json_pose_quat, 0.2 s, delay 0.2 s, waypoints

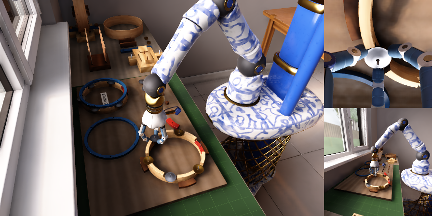R 499 101 52, 0 0 -100, 48 88 0, 32, tips 0 -24 146, 21 12 147, -21 13 147. Base. Camera 667 697 758, -23 -71 -67, -95 30 1
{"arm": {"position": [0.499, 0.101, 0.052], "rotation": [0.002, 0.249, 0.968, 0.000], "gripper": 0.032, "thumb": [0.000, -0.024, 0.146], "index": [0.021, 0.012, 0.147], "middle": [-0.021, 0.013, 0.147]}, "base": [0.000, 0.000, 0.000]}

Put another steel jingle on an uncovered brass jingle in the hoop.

{"arm": {"position": [0.499, 0.101, 0.055], "rotation": [0.000, 0.254, 0.967, 0.002], "gripper": 0.034, "thumb": [0.000, -0.025, 0.146], "index": [0.022, 0.012, 0.147], "middle": [-0.022, 0.013, 0.147]}, "base": [0.000, 0.000, 0.001]}
